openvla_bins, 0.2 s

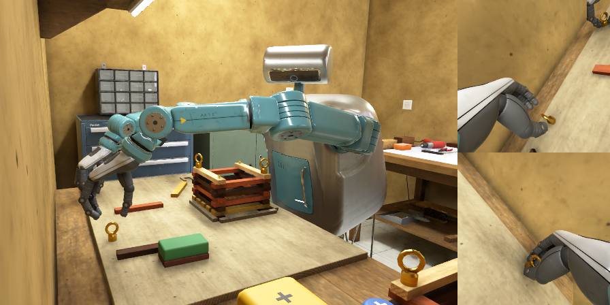R -425 118 1054, -2 98 18, -80 9 -60, 10, tips 15 36 124, 21 61 125, 4 60 125. L -255 126 725, -2 98 18, 99 0 13, 39, tips 15 -20 124, 21 -74 125, 4 -74 125. Base. Camera 338, 1 -98 -18

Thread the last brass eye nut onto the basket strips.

129 113 126 128 113 125 0 128 129 127 128 127 127 128 127 128 128 128 128 128 128 128 105 128 128 128 128 128 128 128 128 128 128 128 128
